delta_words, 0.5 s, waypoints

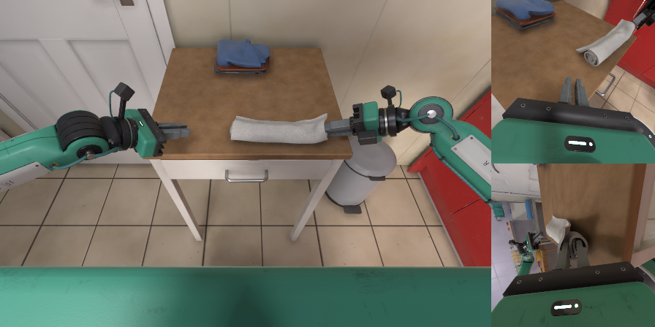R 199 454 405, -85 47 23, 51 85 13, 14. L -154 443 396, 70 50 51, 57 3 -82, 8. Base. Head 0 56. Camera 1289, 0 83 56, 100 0 0

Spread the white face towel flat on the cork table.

R left 8 away 2 tipaway 0 L right 6 up 8 away 2 tipaway 0 close 7 B500500500 E500496
